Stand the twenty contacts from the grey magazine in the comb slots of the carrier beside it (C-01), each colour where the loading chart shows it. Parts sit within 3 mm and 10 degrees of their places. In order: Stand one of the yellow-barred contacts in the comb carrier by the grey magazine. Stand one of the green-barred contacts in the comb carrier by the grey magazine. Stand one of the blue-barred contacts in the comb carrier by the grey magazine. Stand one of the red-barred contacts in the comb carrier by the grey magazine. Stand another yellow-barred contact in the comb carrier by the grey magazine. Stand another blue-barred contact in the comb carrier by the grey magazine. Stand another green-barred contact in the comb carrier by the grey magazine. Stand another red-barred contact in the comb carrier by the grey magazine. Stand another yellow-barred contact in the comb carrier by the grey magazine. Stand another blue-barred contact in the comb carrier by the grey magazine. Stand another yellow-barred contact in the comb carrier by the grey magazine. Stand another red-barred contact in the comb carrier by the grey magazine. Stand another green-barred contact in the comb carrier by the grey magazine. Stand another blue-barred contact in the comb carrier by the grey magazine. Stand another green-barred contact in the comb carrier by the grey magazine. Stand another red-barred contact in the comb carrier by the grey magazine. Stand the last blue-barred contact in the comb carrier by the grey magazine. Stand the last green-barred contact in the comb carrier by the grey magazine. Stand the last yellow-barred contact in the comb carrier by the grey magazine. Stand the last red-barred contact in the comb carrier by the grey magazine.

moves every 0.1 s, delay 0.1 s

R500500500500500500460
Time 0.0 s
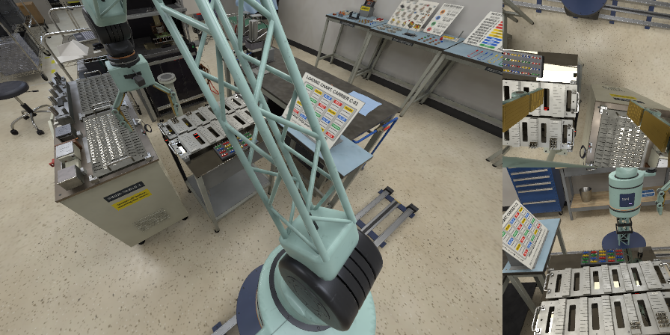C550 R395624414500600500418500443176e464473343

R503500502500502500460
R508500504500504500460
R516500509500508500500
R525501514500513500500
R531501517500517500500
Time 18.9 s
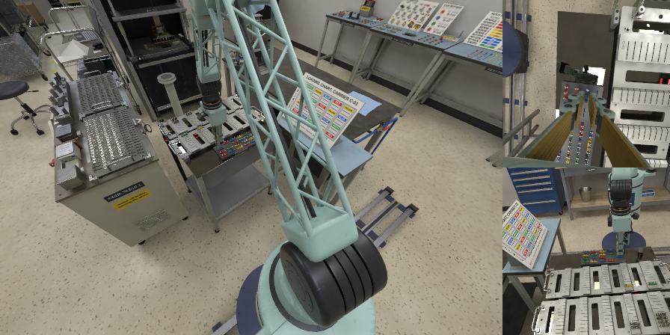C550 R453683443500600500443500582013e480499386

R500513500
R500505500
hold
R500501500500500500487
hold
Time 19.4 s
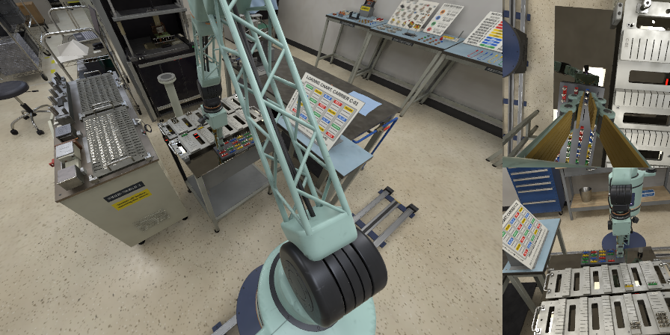C550 R454686443500600500443500582013e480501387

hold
hold
hold
R500498500
R500493500
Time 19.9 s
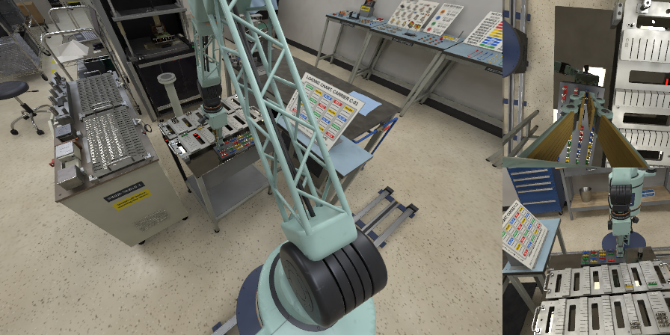C550 R454686443500600500443500582007e480501387

R500483500
R499473502
R496468514
R492471528499499500500
R489481539499498500500
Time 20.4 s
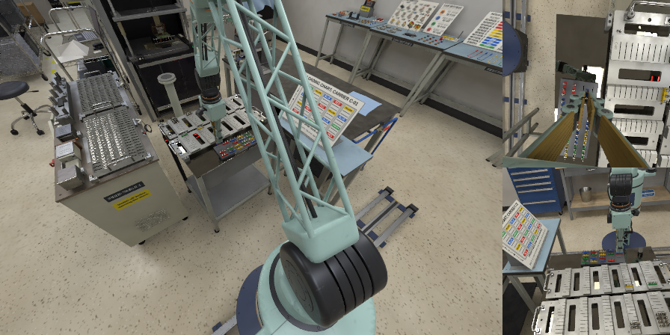C550 R452673449500600500443500582007e482495383

R487492546
R487500550501499500500
R487502550501498501500
R486501550502498501500
R487501550
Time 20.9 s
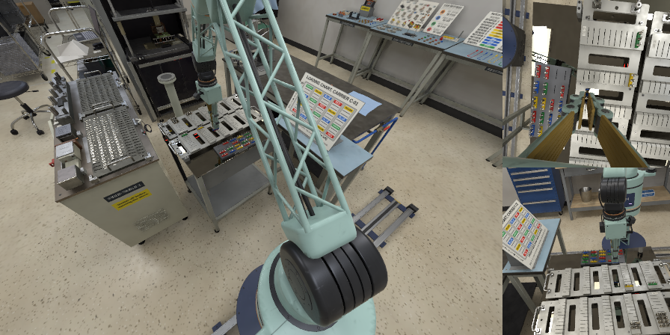C550 R445670474501600498440502580007e480509394

R487503550503499501500
R487506549
R488512542502499501500
R491517533503498501500
R494518520503499501500
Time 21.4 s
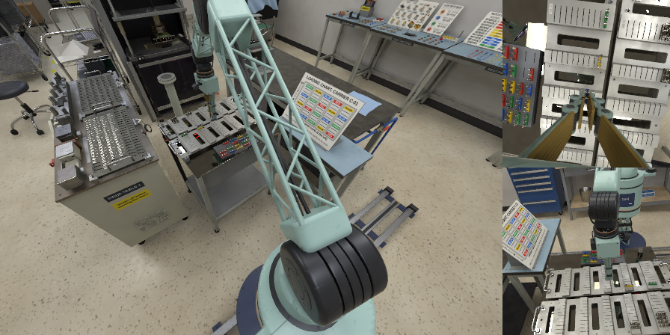C551 R438674497501600498438502578007e478530405

R498514508
R499508502
R500504500
hold
hold
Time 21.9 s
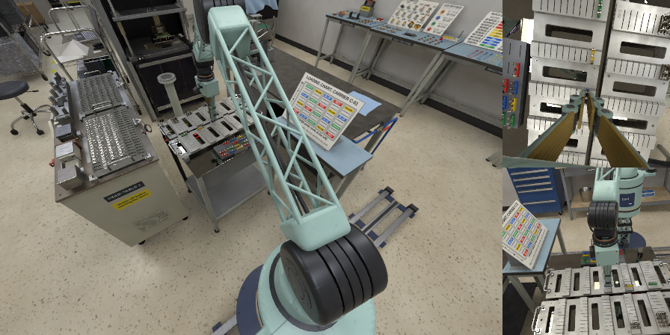C550 R438678500500600500438500578007e477532406

R501504500
R501507501
R500506502
R499502502
R499502502
R498503502
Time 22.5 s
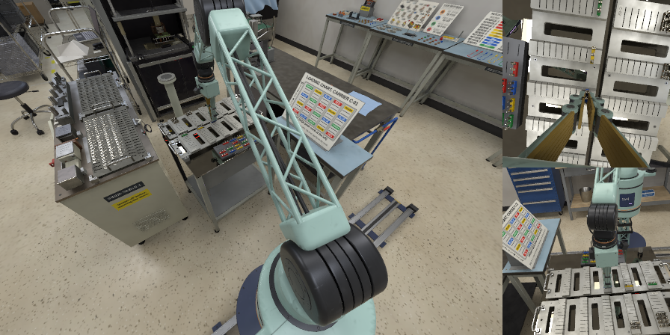C550 R438679500500600500438500579007e477534407

R499504501
R500504500
R501502500
R501502499
hold
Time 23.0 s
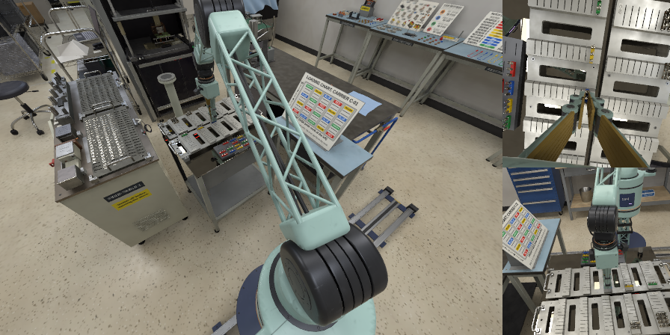C550 R438681501500600500438500579007e477535408

hold
hold
R500501500500500500514
R500501500500500500506
hold
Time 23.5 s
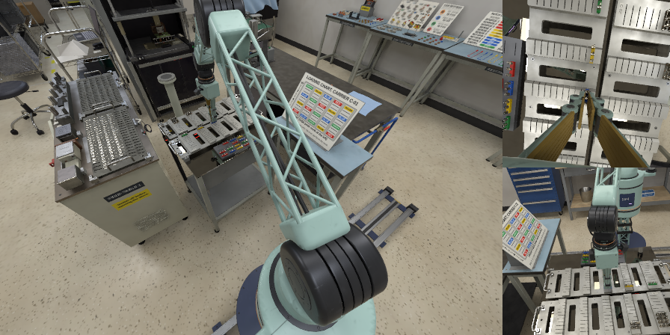C550 R438681500500600500438499578007e477535408

hold
R500498500
R500492500
R501486497
R508482484
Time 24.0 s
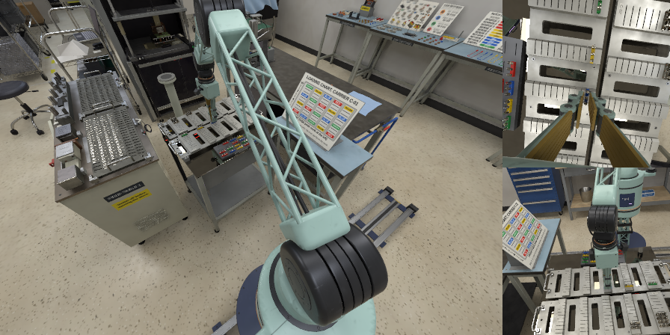C550 R438679500500600500438500578013e478533407

R515483470500501500500
R520487460500502500500
R522494455499502499500
R523499453498502499500
R524500453498502499500
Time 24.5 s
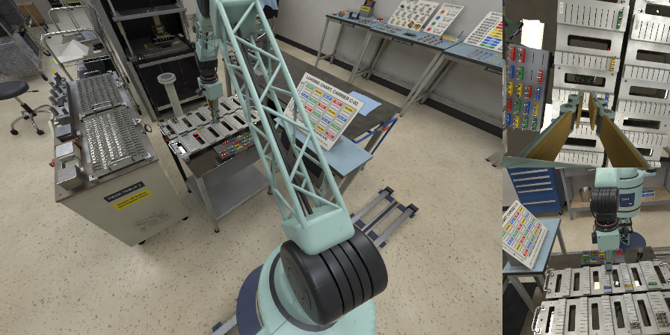C550 R447674482499600502440498580013e483511396

R524501454498502499500
R522504455497502499500
R519511462497502499500
R515518471
R508519483498501499500
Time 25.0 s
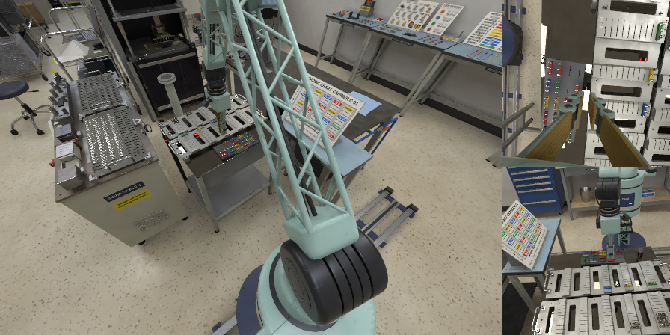C550 R458677459499600502443498582013e487500389

R503514493
R501507499
hold
hold
hold
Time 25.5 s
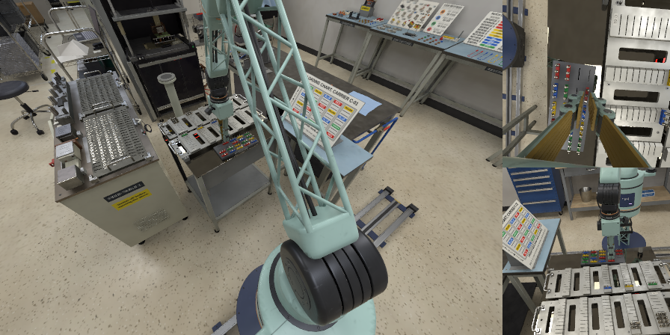C550 R460681456500600501443500582013e486502391

R500508500
R500515500
R500514500
R500505500
R500500500
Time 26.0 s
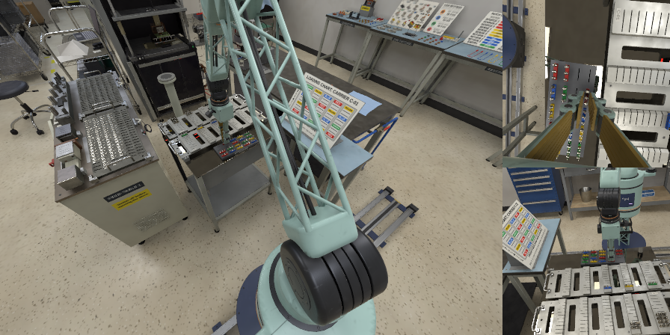C550 R460686456500600500443500582013e485505393

R500501500500500500487
hold
hold
hold
hold
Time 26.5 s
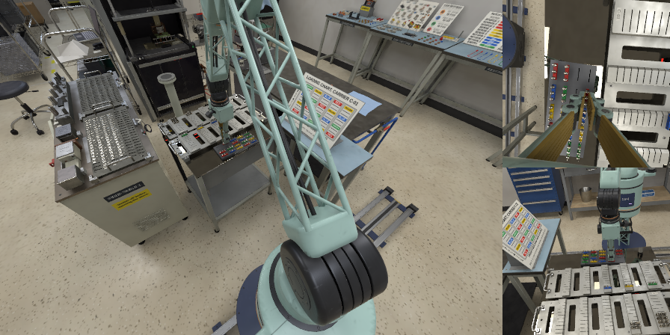C550 R460686456500600500443500582007e485505393

R500497500
R500493500
R500483500
R499474502
R499468514
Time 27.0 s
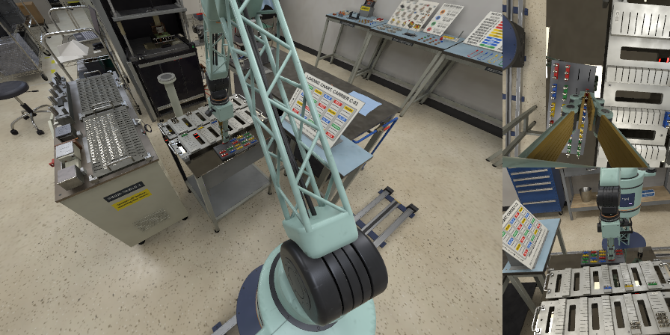C551 R460681456500600501443500582007e487501390

R499470530499499500500
R499481542498498500500
R498493549500498500500
R498500552
R498501551502499500500
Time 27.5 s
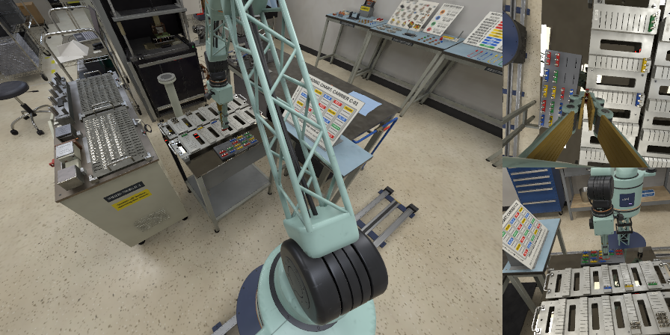C550 R459670475500600498441502581007e489508396

R498502552502498501500
R498503552
R498503552503499501500
R498505551503498500500
R498512544
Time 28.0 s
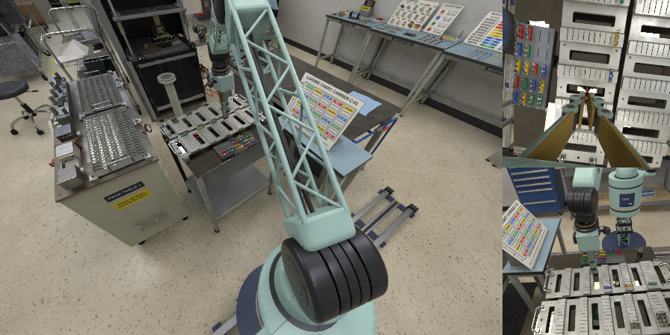C550 R458670503500600498439502579007e490529409

R498518535
R499518521503499501500
R500514509
R500508502
hold
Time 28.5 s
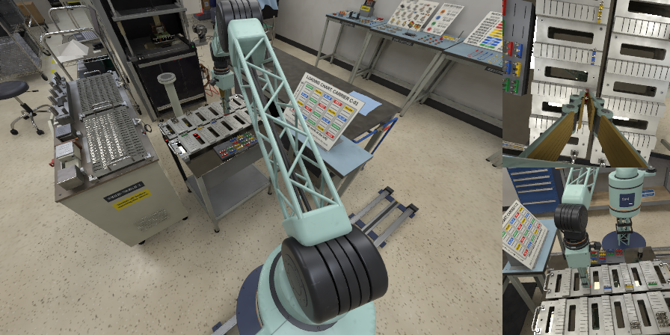C550 R457677515500600499438501578007e490541415

hold
hold
R500505501
R501508501
R500507502
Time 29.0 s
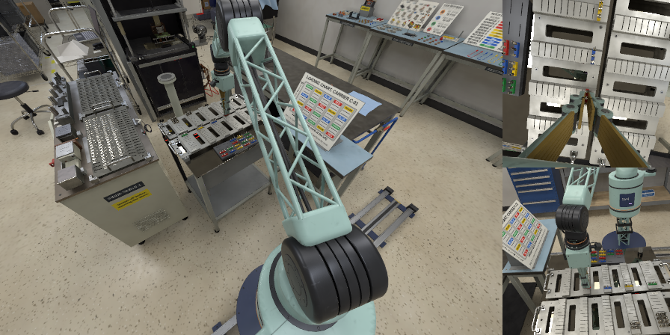C550 R457679515500600500438500578007e489542415

hold
R498502502
R498502502
R499503501
R500504500
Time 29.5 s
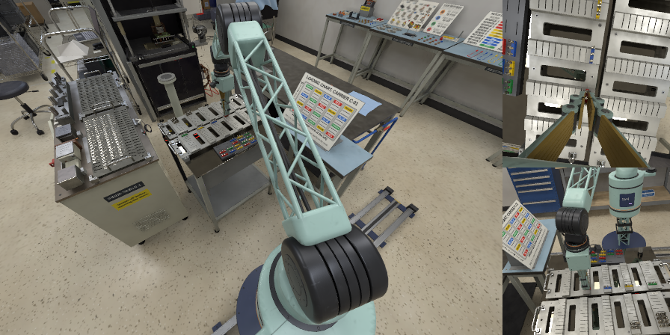C550 R457680516500600499438501578007e489544416

R501503499
R501503499
hold
hold
hold
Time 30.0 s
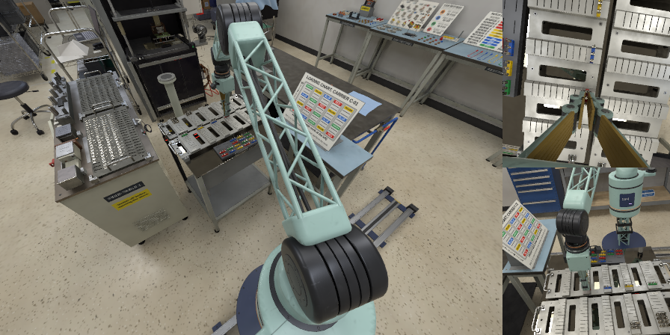C550 R457681516500600500438500578007e489543415

R500500500500500500515
R500500500500500500506
hold
hold
R500499500
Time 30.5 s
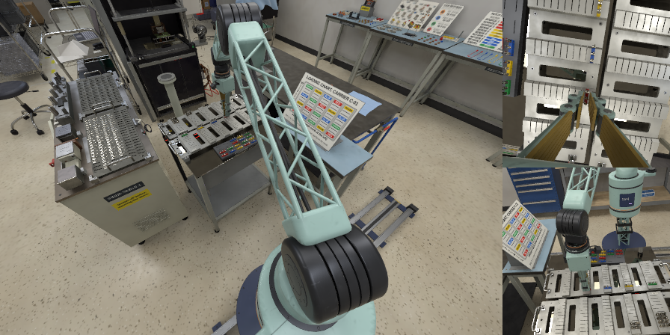C550 R457681516500600500438500578013e489543416

R500493499
R502486497
R508481484500501500500
R516482469500502500500
R521487458500502500500
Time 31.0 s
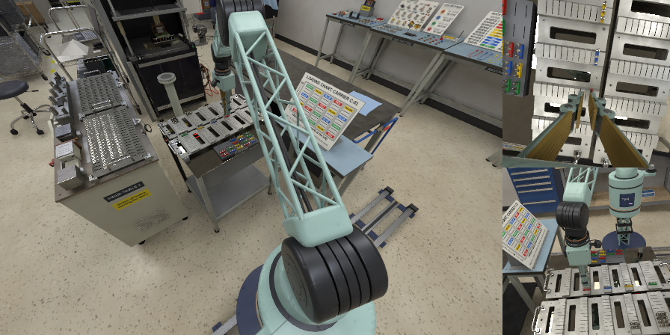C550 R461675509500600501439499579013e491531411

R523495454
R524500452498502499500
R524499452
R524500453498502499500
R523503454497502499500
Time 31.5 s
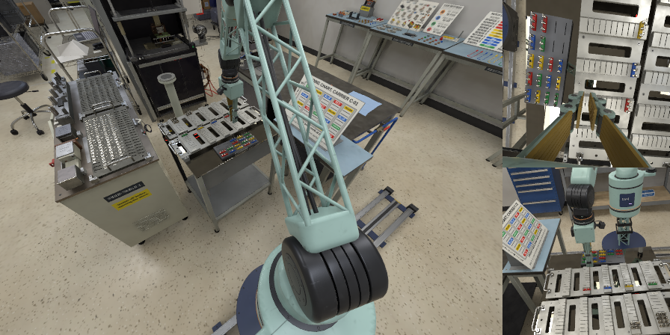C550 R474674484499600503441498581013e498508399

R519511461497502499500
R515518470
R509519483
R504514493
R501508499498501500500
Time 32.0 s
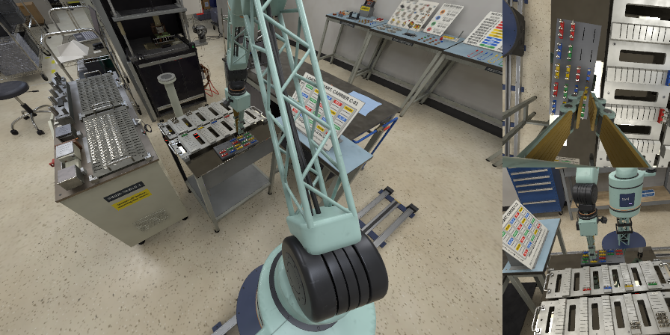C550 R481681470500600501443499582013e500505397

R500502500
hold
hold
R500508500
R500515500
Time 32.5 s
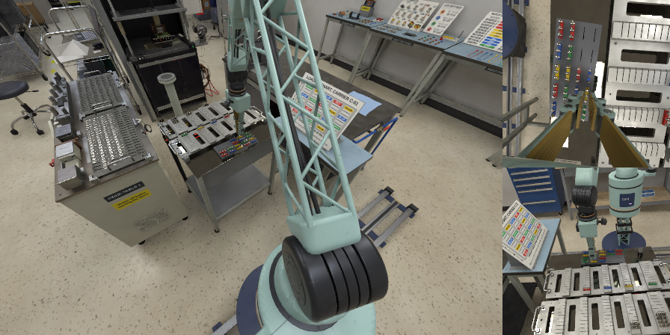C550 R480682470500600500444500583013e500506399

R500514500
R500506500
hold
hold
hold
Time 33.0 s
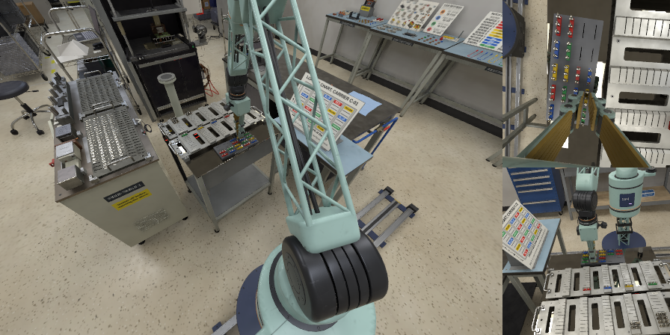C550 R480686470500600500444500583013e500509400

R500500500500500500487
hold
hold
hold
R500499500
R500496500
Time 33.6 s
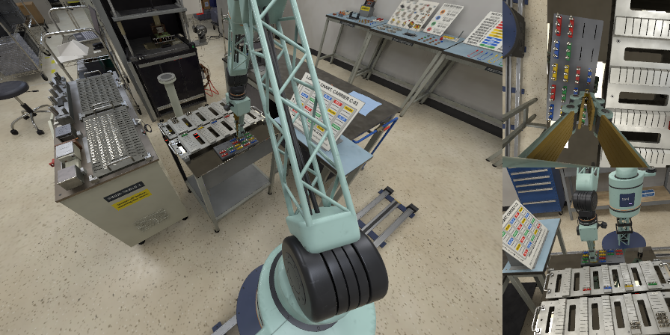C550 R480686470500600500444500583007e500509400

R500488500
R500477500
R500470508500499500500
R499468523
R498475537499499499500
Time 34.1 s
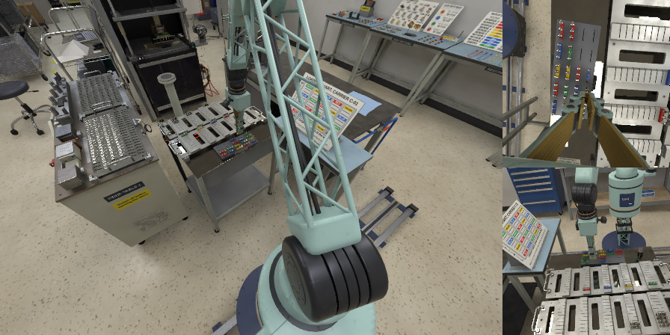C550 R480676473499600501443499582007e501503397

R497488547499499499500
R497498552500498500500
R497501553
R497501553503499501500
R496502553503499500500
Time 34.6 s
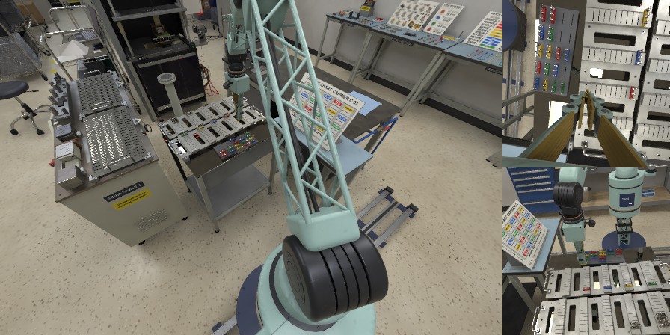C550 R479670498500600497441502581007e502520408

R497503553503498500500
R497504553
R498509549503499501500
R497516542503499501500
R498519529
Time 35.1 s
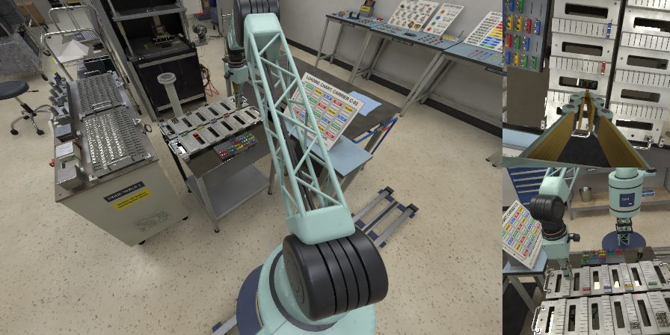C550 R478672525500600498439502579007e502548420

R498517515503499500500
R499511505
R499506501
hold
hold
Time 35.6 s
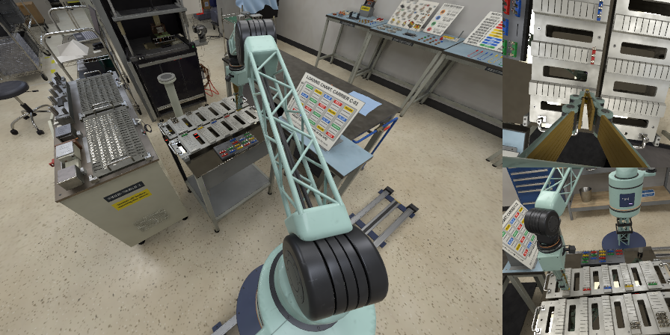C550 R477678531500600500438500578007e501553422

hold
R500504501
R500507501
R500507501
R499502501
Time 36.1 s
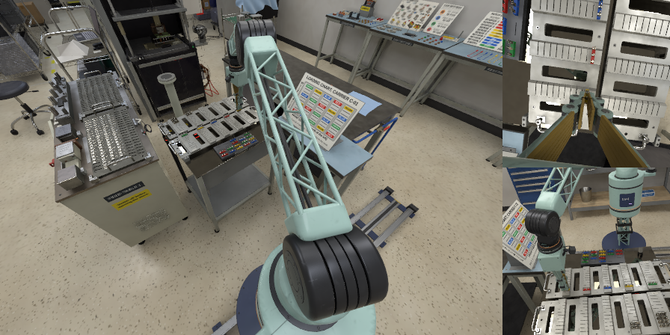C550 R477679531500600500438500578007e501555423

R498502502
R498502502
R499503502
R500505501
R500504499
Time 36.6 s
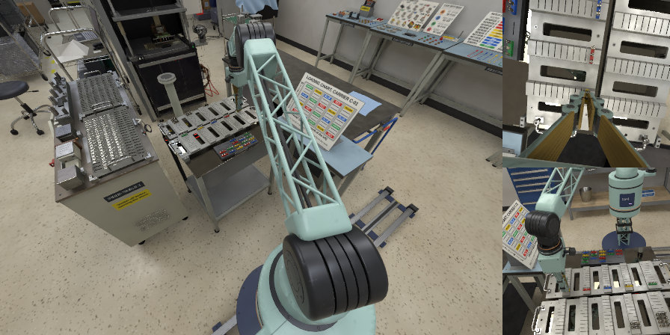C550 R477680532500600500438500578007e501557423

R500503499
hold
hold
hold
R500501500500500500514
R500501500500500500506
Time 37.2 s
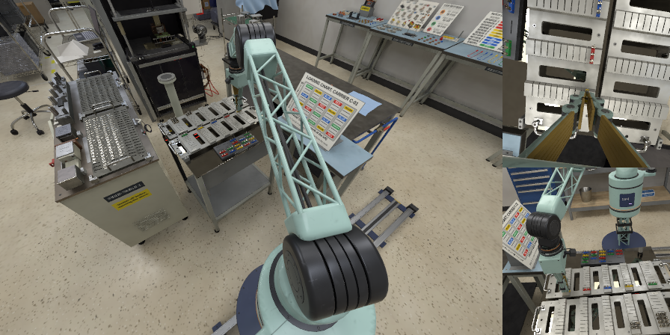C550 R477681531500600500438500578007e501556423

hold
hold
hold
hold
R500496500
R500489499
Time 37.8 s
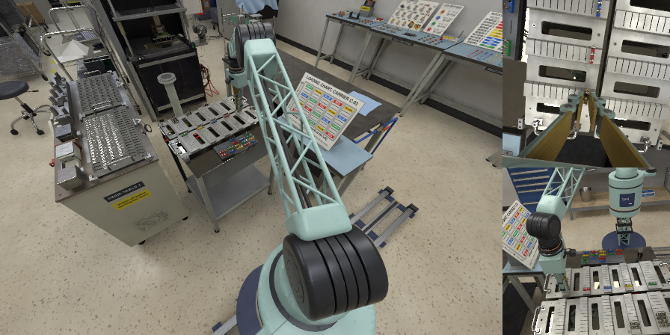C550 R477682531500600500438500578013e501556423

R500483491
R498481476500501500500
R496484462
R495490455499501500500
R496496452
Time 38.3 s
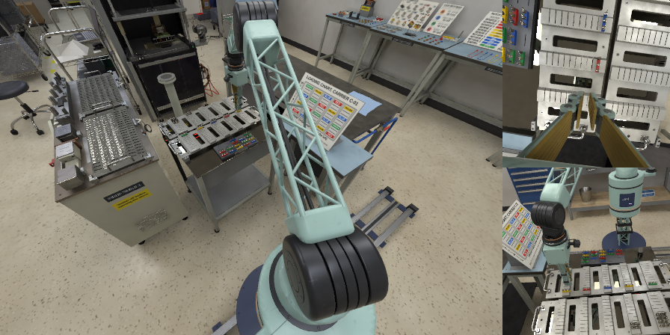C550 R475674520500600502439499579013e500533415

R496499451498502500500
R495499450
R495500451
R495500451498501499500
R495499452
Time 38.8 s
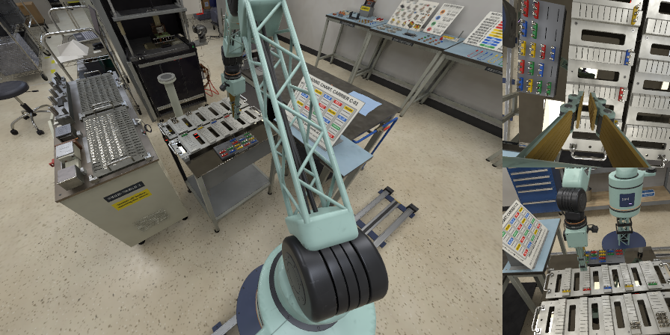C550 R473674493500600502440498580013e498512402

R495500451497502500500
R495502451
R496508456497501500500
R496515465
R498519477498501500500
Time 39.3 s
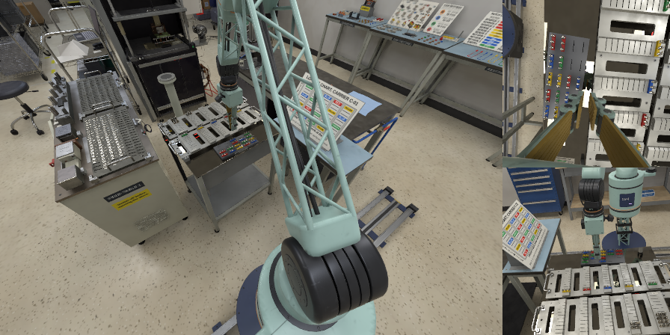C550 R471676467500600502443498582013e494501393

R499516489498501500500
R500510497
hold
hold
hold
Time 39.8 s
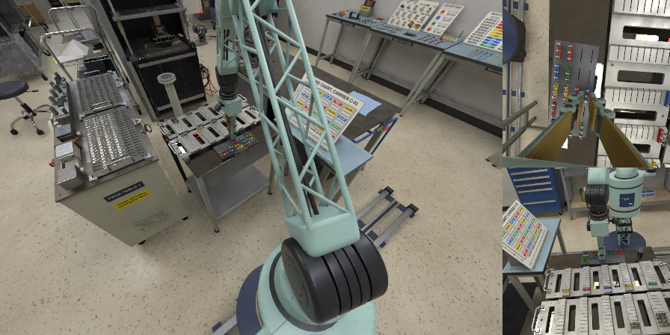C550 R470682463500600500443500582013e493503394

R500501500
hold
R500501500
R500507500
R500514500
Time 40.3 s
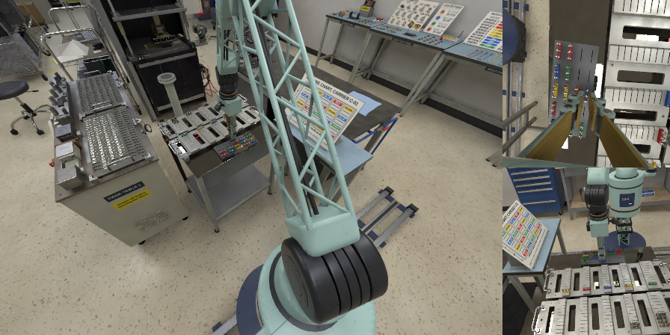C550 R470682463500600500443500582013e493504395

R500513500
R500506500
hold
hold
hold
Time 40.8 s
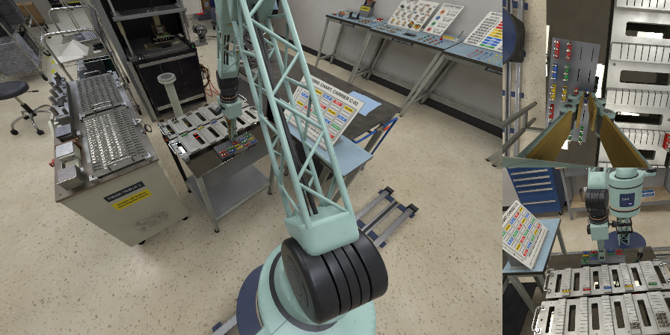C550 R470686463500600500443500582013e493507397

R500500500500500500487
hold
hold
hold
hold
hold
